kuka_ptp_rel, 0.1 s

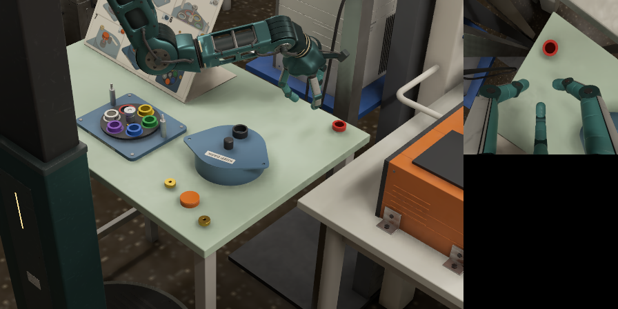R joints 40 14 87 34 -61 132, 489 -256 961, 21 -6 -98, -98 -2 -21, 47, tips 0 -31 152, 28 16 153, -27 16 152. Torso joints 843. Base. Camera -804 -1128 1979, 60 52 -61, 66 -75 1

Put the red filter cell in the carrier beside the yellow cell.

PTP_REL {A1 0.32, A2 3.73, A3 -5.32, A4 -2.22, A5 0.74, A6 3.19}
GRIP(46.7)
